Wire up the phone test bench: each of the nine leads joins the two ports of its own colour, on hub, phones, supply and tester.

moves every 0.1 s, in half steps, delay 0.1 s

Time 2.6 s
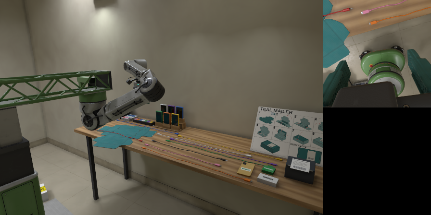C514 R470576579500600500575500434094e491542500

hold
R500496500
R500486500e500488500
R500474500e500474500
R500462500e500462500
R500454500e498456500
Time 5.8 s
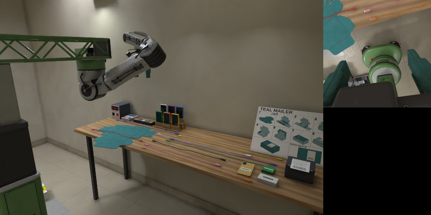C514 R473536579500600500576500435094e495501500

B528458510
B532453511
B536449512
B537447513
B537446513
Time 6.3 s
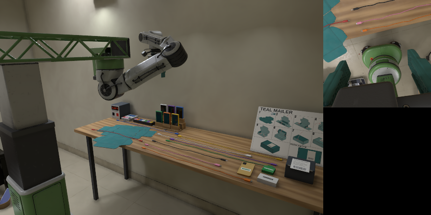C514 R497536580500600500578500437094e522501502

B535448512
B533452511
B529458510
B525464509
B519472507
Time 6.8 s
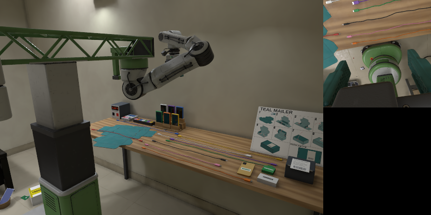C514 R525536583500600500581500441094e553501506

B513481504
B506491502
hold
hold
hold
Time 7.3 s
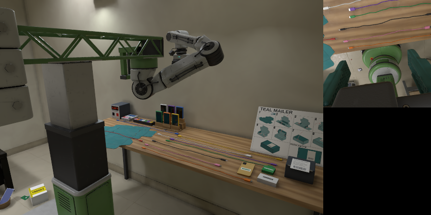C514 R533536584500600500582500442094e562501508

R524510495496494499500
R552520489492486498500
R577530484486480497500e508524490
R592534481482476496500e500506484
R601538479482474496500e494494482
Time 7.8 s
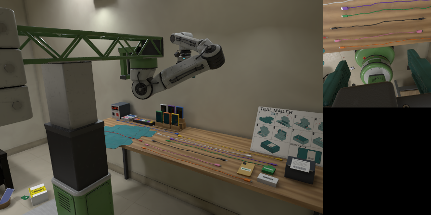C514 R543539582501600494586496450094e564506507

R605540478482472496500e499502487
R606538476482472496500e497496495
R607540478482472496500e502502500
R606542476482470496500e499496504
R604546476481470494500e505506507
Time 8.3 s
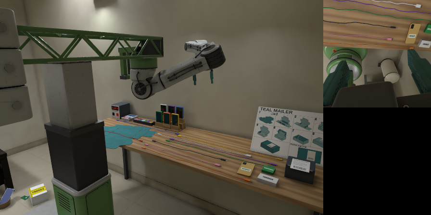C514 R570550577507598479596488474094e564506504

R600546473481472494500e511524506
R599552470482472496460e511524506
R595556468482470496460e510524502
R592558465481470494460e510530500
R588564464481470494500e513538499
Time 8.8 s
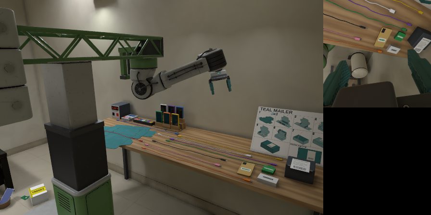C514 R597563569516593466599483502094e566510506

R586566462483470494500e511538496
R581568458482470496460e510538492
R577572456482470496462e508540490
R575574455483472494500e508540492
R573574455483472494500e506538491
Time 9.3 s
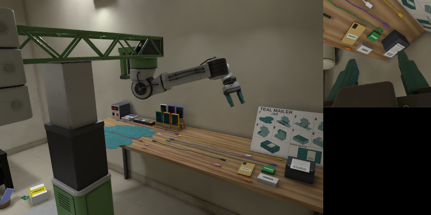C514 R619581559530585457593483531060e569521505

R573574457482470496500
R573574457482470496500
R573574457483472494500
R571574456483472494500
R571576458482470496500e504544501
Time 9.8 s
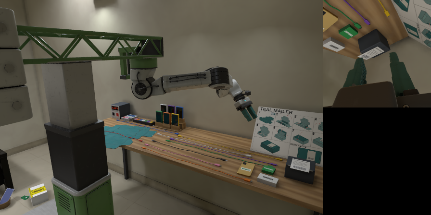C514 R638601547544577453582488556040e571532503

R572578463482472496500e504542509
R569582466485474495500
R563586473487474495500
R557588482486476497500e499588516
R549586490488480497500e492596519
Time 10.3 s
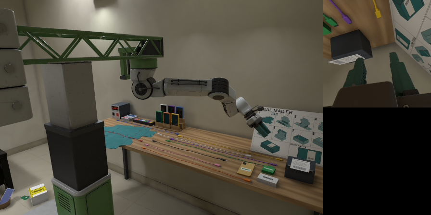C514 R656623537557568454566495575040e572546506

R536570494493486496500e490586516
R523546497497490497500e491556512
R510526500
hold
hold
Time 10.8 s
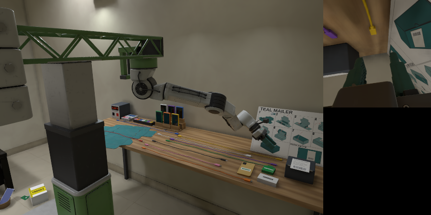C514 R665638535563565457557500582040e570564510

hold
R510516492500502500479
R518536485
R522550484500502500500e489554532
R522548484e486558536
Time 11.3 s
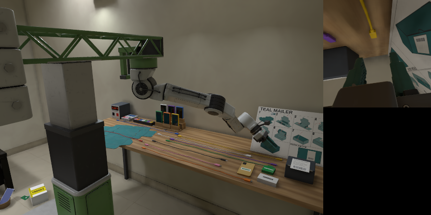C514 R667642534562565456557500582040e569567512

R518544483500502500500
R516536485
R508522492
hold
R500498500
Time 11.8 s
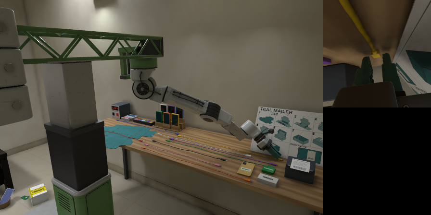C514 R671653530562565455558500581019e566578521

hold
R500500500
R500504500
R500508500
R500510500
R500512500
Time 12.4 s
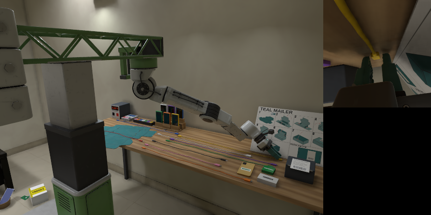C514 R671654530562565455558500581019e565579522

R500512500
R500500500
hold
hold
hold
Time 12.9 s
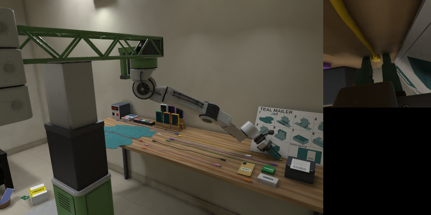C514 R671654530562565455558500581019e565580523

hold
hold
R500500500500500500481
hold
hold
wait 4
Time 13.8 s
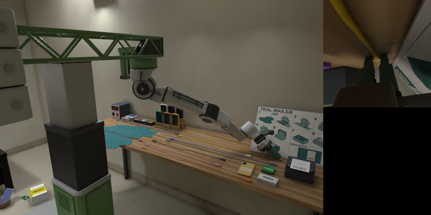C514 R671654530562565455558500581012e565580523

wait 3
R493476505502502498500
R479452510506506499500
R453438520514510503500e511460421
R427442535521516505500e500472416
R412440544526518504500e498476426
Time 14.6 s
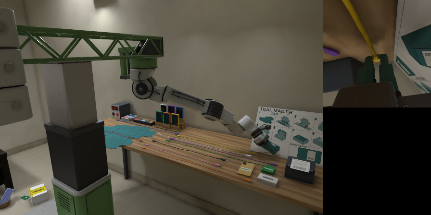C514 R664645534559568457562495578012e567574513

R410440546526520504500
R408444547525520506500
R407446549525520506500
R407448551528520504500e495486468
R406454553528520504500e497488477
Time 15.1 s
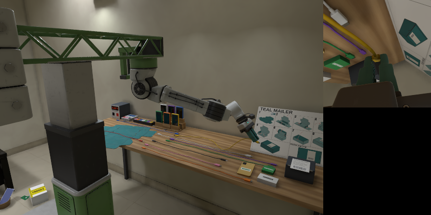C514 R640631546550580466575480563012e565570497

R406458557527520506500e495502487
R405462561527520506500e495516497
R406466565527520506500e494524507
R405470567527520506500e501510513
R406474572527520506500e512478513
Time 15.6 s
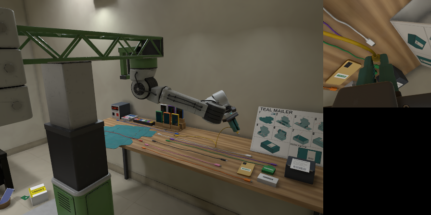C514 R615621562541589479585470543012e564571493

R408476574527520506500e518460518
R408480576527520506500e518460520
R406480575527520506500e514476528
R408480576525520506500e515482536
R408480576525518506500e513490536
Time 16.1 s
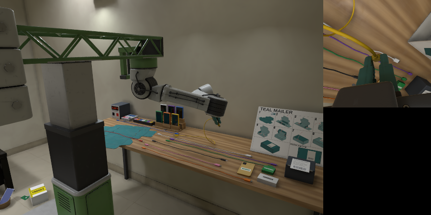C514 R591615581535593494592467519012e567564498

R408480574527518506500e507508541
R410478574528518504500e506514546
R410478574528520504500e510494556
R410478574528520504500e509494559
R410478572527518506500
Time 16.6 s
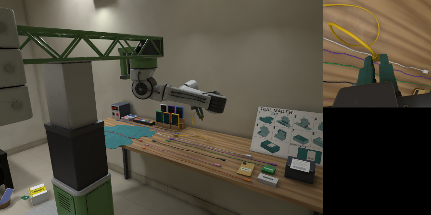C514 R567609601532594511595468494012e570564510

R410480574525518506500
R412478575526518504500e499508580
R412478575528518504500e501486580
R414478575528518504500e494498585
R416482582527520506500e481520594
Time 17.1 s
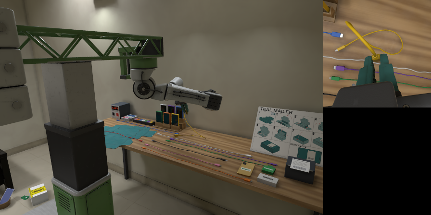C514 R543603620532590529593477471012e570565530

R427486590527520506500e473528596
R440492597528520504500e467526595
R451498604528518504500e462524590
R460506606528518504500e460526577
R479526598526516504500e460532559
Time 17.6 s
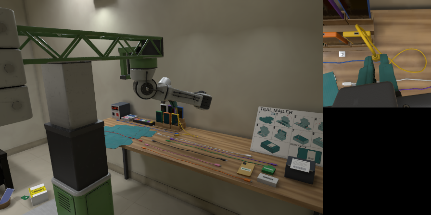C514 R526601646534583544587490451012e562571556

R494546583522514503500e465538537
R506550555516510501500e478532516
R510540531510506500500
R510524512
hold
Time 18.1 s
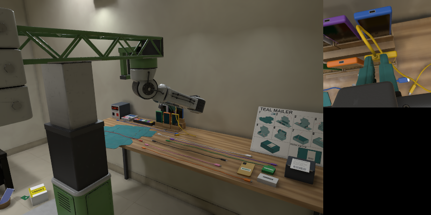C514 R525611662537577552581500442012e554579565

hold
hold
hold
hold
hold
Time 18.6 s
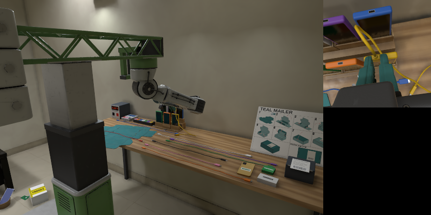C514 R525612662537577552581500442012e554579565

R502498498
hold
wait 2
R505508503
R509516506
R507520506
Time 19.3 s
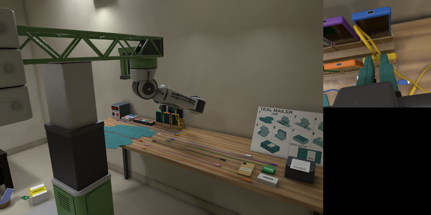C514 R526613662537577552581500442012e554579564

R503518503
R502516500
R500520498
R498524498
R498528498
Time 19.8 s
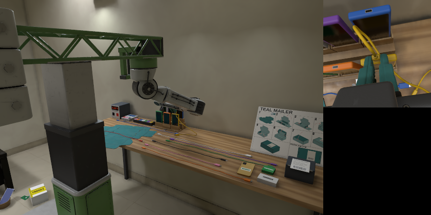C514 R527616663538575554581500442012e554582563

R498528498
hold
hold
hold
hold
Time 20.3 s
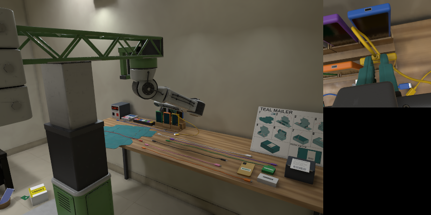C514 R527616663539575554581500442012e553583563

R498528498
R498532498
hold
hold
hold
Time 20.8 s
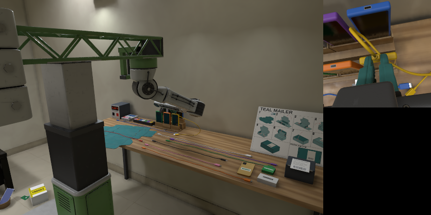C514 R527617663539574554581500442012e553583562

hold
R498514498e502494502
R498504500493500503510e503488505
R498502500495500503508
hold
hold
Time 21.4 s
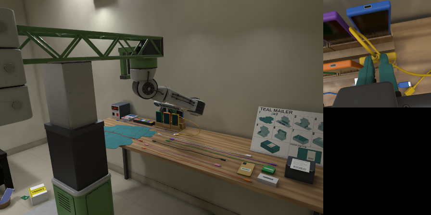C514 R526617662538576553581500442012e554582563

hold
R500498500
hold
hold
R500500500
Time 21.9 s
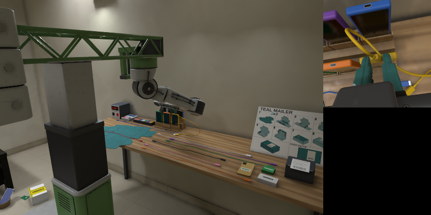C514 R526617662537577552581500442020e554582563

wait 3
R489480485500502502500
R480460471498506508500
R475452466498512518500
R475458466496518526500e500500502
R476462468496522530500
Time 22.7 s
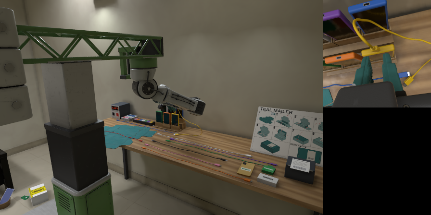C514 R523611658535579550578505438020e554582563

R480466469495524532523
R488476469495524532500e502506492
R499484467495522532500e519484480
R510494465495522532500e532470466
R516502465495524532500e528484457
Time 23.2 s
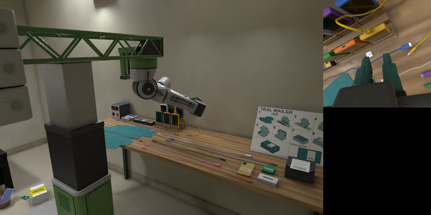C514 R519603649520589541560522423021e555582561

R522508464495524532500e515512452
R529512463495522532500e505530448
R531514464495522532500e502536443
R531514464495522532500
R531514464495522532500
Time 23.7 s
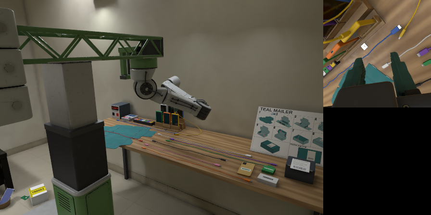C514 R525605640501594534534532412043e559584548

R531516464495522532500
R532514464495524532500
R532514466495524532500
R530512466495522532500e492524453
R530512466496522530500
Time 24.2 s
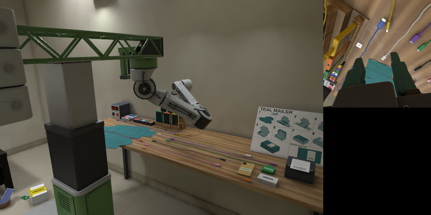C514 R534609630480593532505534406043e557593535

R532512466496524530500
R530514468495524532500
R527516469495522532500
R524518473495522532500
R521524480495522532500
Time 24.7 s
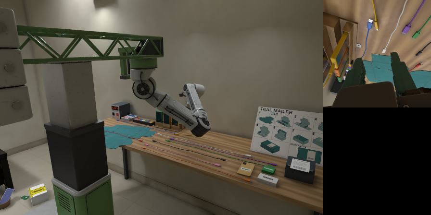C514 R542613622461585535476527407043e553600525

R517530487495522532500
R511538494495522532500
R506544501497524530500
R499550512496524530500e468530495
R494554519496520528500e471526502
